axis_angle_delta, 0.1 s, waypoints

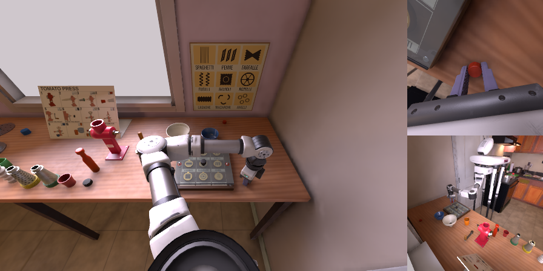R 595 -196 16, -1 1 -100, 76 -64 -1, 26. Base. Head 0 43. Camera 253 0 612, 73 0 -68, 0 -100 0

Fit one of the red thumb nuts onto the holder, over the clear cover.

position: 0.0 0.0 0.9; rotation: 0.08 -0.95 -0.31 0.5; gripper: 1.2
base: 0.0 0.0 0.0
head: -0.2 -0.1
